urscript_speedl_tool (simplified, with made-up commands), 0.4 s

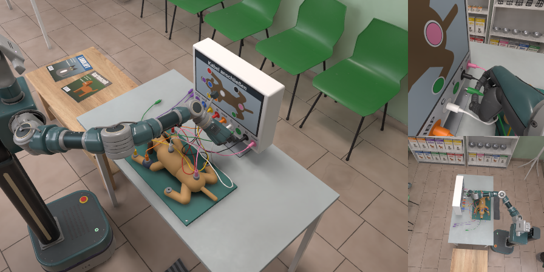R 110 1081 984, 39 83 40, 65 7 -76, 1, tips 18 35 106, 19 57 108, 6 46 63, -10 43 55, -22 42 50. Base. Camera 1209, 0 74 67, 100 0 0

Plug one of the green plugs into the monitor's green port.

speedl(in_tool([-0.006, 0.004, 0.038, 0.02, 0.00, -0.04]), a=5)
rq_move(255)
set_thumb([-0.002, -0.024, 0.020])
set_index([-0.005, 0.021, 0.020])
set_middle([0.000, 0.000, -0.005])
set_ring([0.000, 0.000, 0.000])
set_little([-0.001, 0.002, -0.003])
set_base([0.000, 0.000, 0.000])
